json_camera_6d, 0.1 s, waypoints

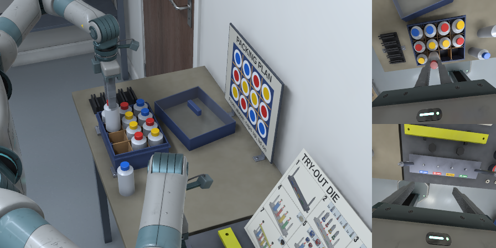R -38 291 1238, -1 77 64, 30 61 -73, 128. L -236 -72 1731, -1 77 64, 35 60 -72, 25. Base. Camera 1228, 1 -77 -64
{"right": {"position": [-0.038, 0.291, 1.238], "rotation": [0.953, -0.184, 0.241, 0.304, 0.609, -0.733], "gripper": 0.128}, "left": {"position": [-0.236, -0.072, 1.731], "rotation": [0.937, -0.213, 0.278, 0.350, 0.599, -0.720], "gripper": 0.025}, "base": [0.000, 0.000, 0.000]}

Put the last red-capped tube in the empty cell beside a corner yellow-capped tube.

{"right": {"position": [-0.038, 0.291, 1.237], "rotation": [0.953, -0.185, 0.241, 0.303, 0.609, -0.733], "gripper": 0.128}, "left": {"position": [-0.237, -0.047, 1.751], "rotation": [0.938, -0.215, 0.273, 0.348, 0.602, -0.719], "gripper": 0.021}, "base": [0.000, 0.000, 0.000]}
